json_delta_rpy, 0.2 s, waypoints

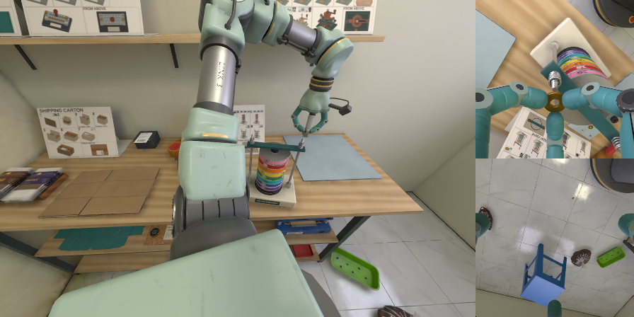R 281 -518 320, 0 0 -100, 42 91 0, 140, tips 0 -79 146, 67 39 146, -68 39 147. L 410 476 348, 0 0 -100, -60 -80 0, 17, tips 0 17 133, 15 -8 133, -14 -8 132. Base. Head 74 41. Camera 47 80 646, 21 73 -66, 96 -28 0

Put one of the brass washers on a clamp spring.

{"right": {"position": {"x": 0.0, "y": 0.2, "z": 0.2}, "thumb": {"thumb_x": 0.0, "thumb_y": -0.1, "thumb_z": 0.5}, "index": {"index_x": 0.0, "index_y": 0.1, "index_z": -0.1}, "middle": {"middle_x": -0.1, "middle_y": 0.0, "middle_z": 0.4}}, "left": {"position": {"x": 0.0, "y": 0.6, "z": -2.5}, "grip": 0.02, "thumb": {"thumb_x": 0.0, "thumb_y": -4.6, "thumb_z": -2.7}, "index": {"index_x": -5.4, "index_y": 5.2, "index_z": -4.0}, "middle": {"middle_x": 3.0, "middle_y": 2.0, "middle_z": -1.0}}, "head": {"pan": -0.2, "tilt": 0.0}}
